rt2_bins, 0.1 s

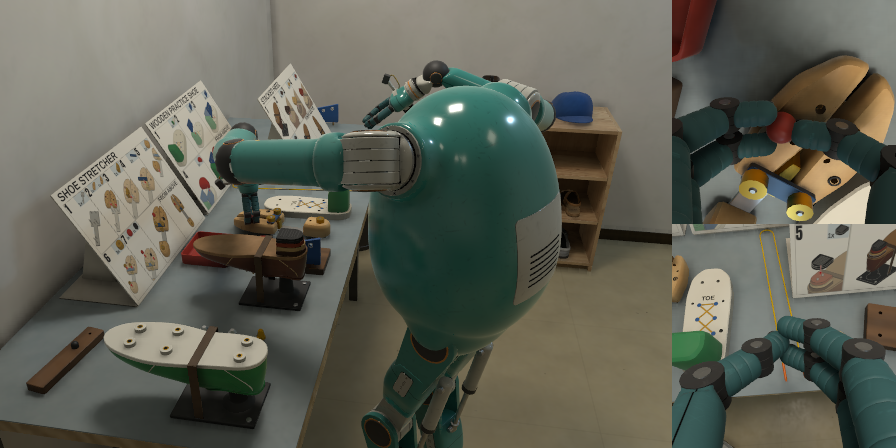R 469 -301 220, 66 39 -64, 51 -86 0, 0, tips 0 -5 145, 12 3 146, -12 4 146. L 542 100 33, -5 3 -100, 84 -54 -5, 8, tips 0 13 127, 12 -13 130, -12 -12 130. Base. Camera -641 1038 834, 60 -64 -48, -73 -68 0

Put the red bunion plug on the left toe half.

0 128 128 128 128 128 128 255 128 128 128 128 128 128 128 128 128 128 128 129 128 128 128 255 128 128 128 128 128 128 128 128 128 128 128 128
